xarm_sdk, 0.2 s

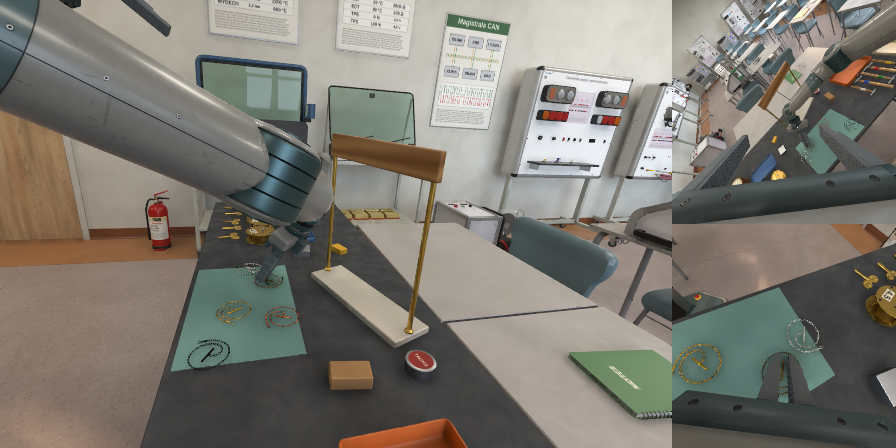R 683 -161 16, -9 51 -86, 99 17 0, 12. L 522 -7 528, 45 -67 -59, -88 -21 -43, 128. Camera 124 -671 424, 83 46 -33, 50 -86 7
right.set_servo_cartesian([683.2, -160.8, 16.5, 180.0, -31.1, 99.6])
right.set_gripper_position(78)
left.set_servo_cartesian([522.4, -6.8, 528.3, -143.5, -43.1, -103.4])
left.set_gripper_position(850)

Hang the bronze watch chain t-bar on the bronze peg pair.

right.set_servo_cartesian([683.3, -160.4, 16.0, 180.0, -31.2, 99.5])
right.set_gripper_position(0)
left.set_servo_cartesian([522.4, -6.9, 528.4, -143.4, -43.1, -103.5])
